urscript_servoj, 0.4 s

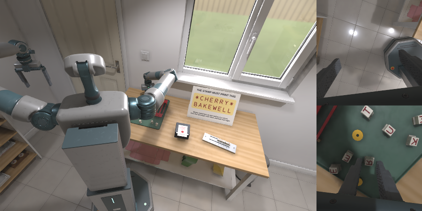R joints 84 35 -115 67 -83 62 29, 709 -335 61, 0 0 -100, -5 100 0, 32. L joints -17 122 24 113 120 -81 32, 475 440 456, 0 0 -100, 0 -100 0, 128. Torso joints 794. Base. Camera -543 -174 1112, 72 -16 -67, -18 -98 4
servoj([1.4650, 0.6167, -2.0068, 1.1758, -1.4559, 1.0761, 0.5043]) # right
rq_move(192) # right
servoj([-0.3022, 2.1372, 0.4157, 1.9661, 2.0923, -1.4196, 0.5604]) # left
rq_move(0) # left
set_torso([0.794])
set_base([0.000, 0.000, 0.0000])

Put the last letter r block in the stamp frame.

servoj([1.4270, 0.5978, -2.0044, 1.1316, -1.4571, 1.0532, 0.5023]) # right
set_base([0.000, 0.000, 0.0004])
